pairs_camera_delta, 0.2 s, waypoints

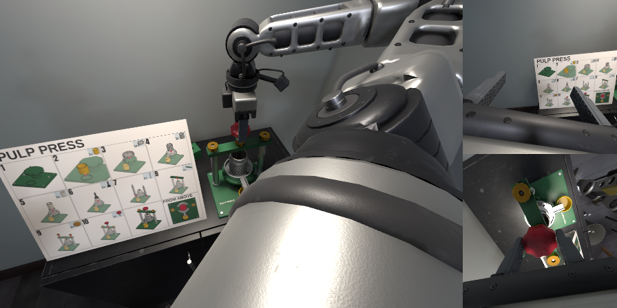R 24 -65 503, 1 68 73, 12 72 -68, 53. L -404 90 101, -25 -38 89, 94 10 31, 110. Base. Head -57 47. Camera 558, 0 -68 -73

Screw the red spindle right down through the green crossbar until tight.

R: rotation rx=+0.6 ry=-0.3 rz=+0.3 grip=+11 | L: position x=+0 y=+0 z=+0 | base forward=+0 left=+0 turn_left=+0.0
